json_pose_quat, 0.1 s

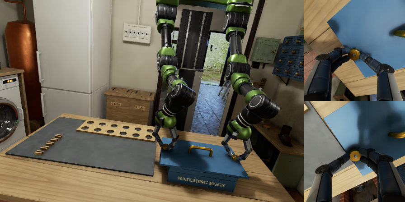R 645 -144 102, 6 14 -99, 39 91 15, 21, tips 0 -18 144, 12 19 146, -12 20 146. L 656 153 103, 10 12 -99, -61 -78 -15, 21, tips 0 20 144, 12 -17 145, -12 -18 145. Base. Camera 1277 -205 501, -95 -3 -32, -7 99 12
{"right": {"position": [0.645, -0.144, 0.102], "rotation": [0.017, 0.203, 0.976, 0.073], "gripper": 0.021, "thumb": [0.000, -0.018, 0.144], "index": [0.012, 0.019, 0.146], "middle": [-0.012, 0.020, 0.146]}, "left": {"position": [0.656, 0.153, 0.103], "rotation": [0.072, -0.943, 0.324, -0.028], "gripper": 0.021, "thumb": [0.000, 0.020, 0.144], "index": [0.012, -0.017, 0.145], "middle": [-0.012, -0.018, 0.145]}, "base": [0.000, 0.000, 0.000]}

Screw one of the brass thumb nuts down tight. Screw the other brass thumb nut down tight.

{"right": {"position": [0.645, -0.145, 0.103], "rotation": [0.037, 0.517, 0.853, 0.059], "gripper": 0.006, "thumb": [0.000, -0.010, 0.141], "index": [0.012, 0.010, 0.143], "middle": [-0.012, 0.010, 0.143]}, "left": {"position": [0.653, 0.155, 0.103], "rotation": [0.055, -0.781, 0.621, -0.044], "gripper": 0.006, "thumb": [0.000, 0.010, 0.140], "index": [0.012, -0.011, 0.144], "middle": [-0.012, -0.012, 0.143]}}
